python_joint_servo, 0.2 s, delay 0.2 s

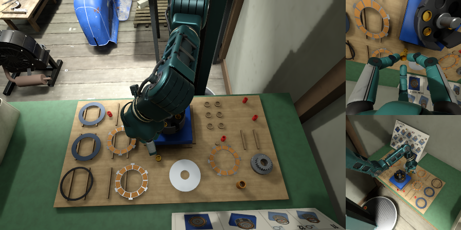R joints 1 20 82 -39 -97 -92, 509 -70 943, 8 3 -100, 6 100 4, 21, tips 0 -17 153, 15 9 153, -18 10 152. Torso joints 831. Base. Camera 679 30 1450, -46 -8 -89, -16 99 -1
arm.servo_j([0.014, 0.350, 1.426, -0.672, -1.697, -1.613])
arm.gripper.move(0.021)
arm.move_thumb(0.000, -0.017, 0.153)
arm.move_index(0.015, 0.009, 0.153)
arm.move_middle(-0.018, 0.010, 0.152)
torso.move(0.831)
base.move(0.000, 0.000, 0.000)

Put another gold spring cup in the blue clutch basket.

arm.servo_j([-0.108, 0.155, 1.795, -0.668, -1.785, -1.788])
arm.gripper.move(0.006)
arm.move_thumb(0.000, -0.015, 0.153)
arm.move_index(0.012, 0.007, 0.151)
arm.move_middle(-0.019, 0.011, 0.152)
